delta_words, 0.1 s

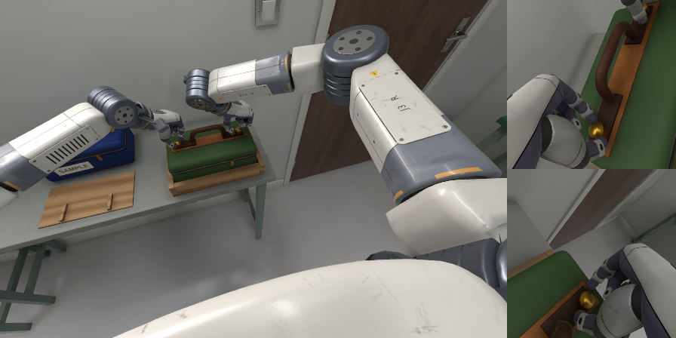R -52 476 516, 1 100 0, 76 -1 65, 18, tips 15 24 124, 15 70 126, 6 44 70, -9 40 61, -21 39 56. L -243 476 455, 0 100 0, -43 -1 -90, 9, tips 16 -30 124, 15 -64 126, 7 -43 74, -10 -40 66, -21 -39 59. Base. Camera 633, 0 81 59, 100 0 0

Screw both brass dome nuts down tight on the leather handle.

R right 0 ccw 22 close 1t500500500i500500500m500500502r499500502l500500502 L up 1 cw 21 close 9t501488497i502512496m500500497r500500497l501500497 B500500500
